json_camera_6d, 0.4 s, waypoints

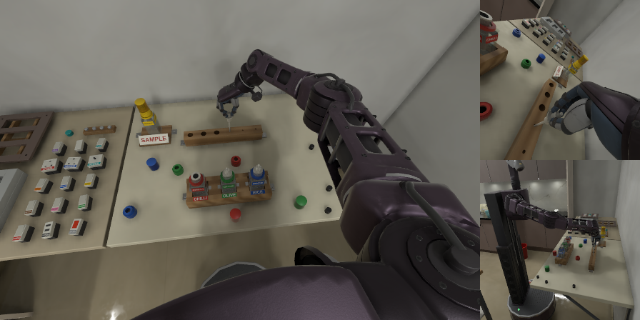R -39 -161 716, 0 53 85, -100 -4 3, 7, tips 13 28 104, 20 46 105, 5 49 105, -8 33 50, -18 33 45. Base. Head -19 58. Camera 659, 0 -54 -84
{"arm": {"position": [-0.039, -0.161, 0.716], "rotation": [-0.052, 0.846, -0.531, -0.999, -0.042, 0.030], "gripper": 0.007, "thumb": [0.013, 0.028, 0.104], "index": [0.020, 0.046, 0.105], "middle": [0.005, 0.049, 0.105], "ring": [-0.008, 0.033, 0.050], "little": [-0.018, 0.033, 0.045]}, "base": [0.000, 0.000, 0.000], "head": [-0.325, 1.004]}

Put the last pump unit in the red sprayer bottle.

{"arm": {"position": [-0.052, -0.180, 0.622], "rotation": [0.197, 0.831, -0.520, -0.980, 0.168, -0.104], "gripper": 0.000, "thumb": [0.015, 0.045, 0.097], "index": [0.018, 0.037, 0.101], "middle": [0.005, 0.041, 0.101], "ring": [-0.008, 0.034, 0.048], "little": [-0.018, 0.034, 0.043]}, "base": [0.000, 0.000, 0.000], "head": [-0.323, 1.005]}
